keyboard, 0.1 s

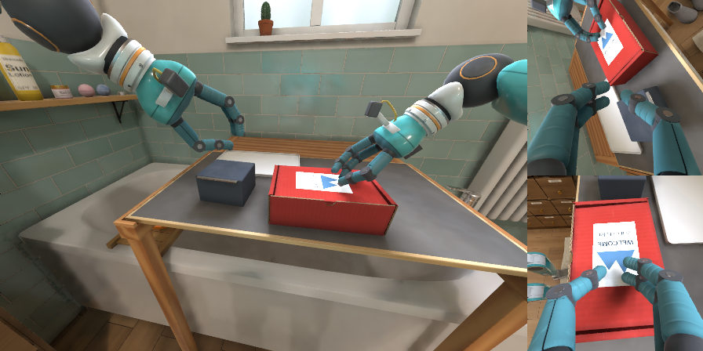R 171 172 337, -64 75 15, 18 -3 98, 21, tips 0 -20 146, 12 19 147, -12 16 145. L -62 85 325, 68 65 33, -51 75 -42, 14, tips 0 16 146, 12 -15 147, -12 -15 146. Base. Head 4 27. Camera 280, 0 46 89, 100 0 0

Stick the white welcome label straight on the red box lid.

R> d2 r6 s1 z15 thumb 0 -8 0 index 0 8 0 middle 0 10 0 L> z9 thumb 0 8 0 index 0 -8 0 middle 0 -8 0
